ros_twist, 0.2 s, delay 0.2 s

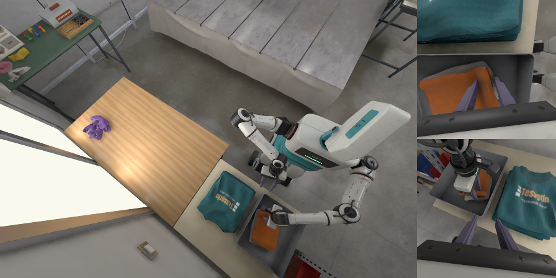R 396 -141 196, 40 18 -90, 18 -98 -12, 52. L 531 -36 56, 0 1 -100, -100 -5 0, 46. Base. Camera 622 -398 1241, -29 -20 -94, -50 86 -3

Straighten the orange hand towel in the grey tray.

right_twist: {linear: {x: 0.000, y: 0.000, z: 0.000}, angular: {x: 0.00, y: 0.00, z: 0.00}}
right_gripper: {position: 0.052}
left_twist: {linear: {x: -0.029, y: 0.002, z: 0.007}, angular: {x: 0.00, y: 0.00, z: 0.00}}
left_gripper: {position: 0.058}
cmd_vel: {linear: {x: 0.000, y: 0.000}, angular: {z: 0.00}}
